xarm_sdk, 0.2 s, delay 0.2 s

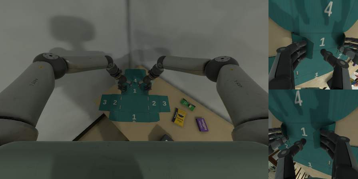R 607 -72 61, 0 37 -93, -3 -93 -37, 40, tips 0 -30 144, 23 28 147, 0 28 147, -23 28 147. L 609 63 62, -2 -37 -93, -2 -93 37, 41, tips 0 30 145, 23 -28 146, 0 -29 147, -23 -28 147. Base. Head 0 57. Camera 127 0 774, 54 0 -84, 0 -100 0
right.set_servo_cartesian([606.5, -72.2, 61.3, -158.5, 0.3, -1.4])
right.set_gripper_position(272)
right.move_thumb(0.0, -29.7, 144.4)
right.move_index(23.0, 28.4, 146.7)
right.move_middle(0.0, 28.4, 146.8)
right.move_ring(-23.0, 28.1, 146.7)
left.set_servo_cartesian([608.9, 62.9, 61.7, 158.1, 0.5, -1.5])
left.set_gripper_position(277)
left.move_thumb(0.0, 30.2, 144.7)
left.move_index(23.0, -27.9, 146.1)
left.move_middle(0.0, -28.6, 146.9)
left.move_ring(-23.0, -28.2, 146.8)
base.move(0.0, 0.0, 0.0)
head.move(0.0, 57.0)

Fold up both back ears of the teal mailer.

right.set_servo_cartesian([607.2, -61.5, 42.9, -149.8, 0.6, -1.3])
right.set_gripper_position(265)
right.move_thumb(0.0, -30.1, 144.0)
right.move_index(23.0, 28.0, 146.7)
right.move_middle(0.0, 27.3, 147.0)
right.move_ring(-23.0, 27.9, 146.8)
left.set_servo_cartesian([609.2, 52.2, 43.4, 149.4, 0.3, -1.6])
left.set_gripper_position(268)
left.move_index(23.0, -28.0, 146.1)
left.move_middle(0.0, -28.0, 146.9)
left.move_ring(-23.0, -27.2, 146.3)
base.move(0.2, 0.0, 0.0)
